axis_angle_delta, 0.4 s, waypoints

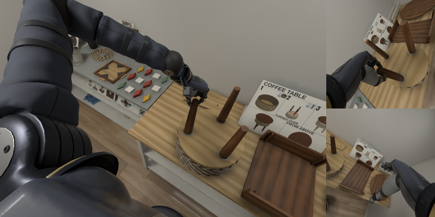R 442 -304 1450, 0 0 -100, 100 0 0, 96, tips 15 -12 123, 21 106 124, 4 106 125, -13 107 122, -28 104 102. L 510 187 1168, 0 0 -100, -79 62 0, 12, tips 16 -28 124, 15 -66 126, 7 -45 63, -10 -42 57, -22 -41 52. Base. Head 37 52. Camera 110 45 1642, 49 37 -78, 60 -80 0

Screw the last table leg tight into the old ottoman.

right position: 0.0 0.1 0.0; thumb: 0.0 0.0 0.0
left position: 0.1 0.1 0.0; rotation: 0.00 0.01 -1.00 23.3; gripper: 0.0; thumb: -0.2 -0.8 -0.2; index: 0.1 1.0 -0.2; middle: 0.0 0.0 0.0; ring: -0.1 -0.1 -0.1; little: 0.0 0.0 0.0
base: 0.0 0.0 0.0
head: -0.1 0.0
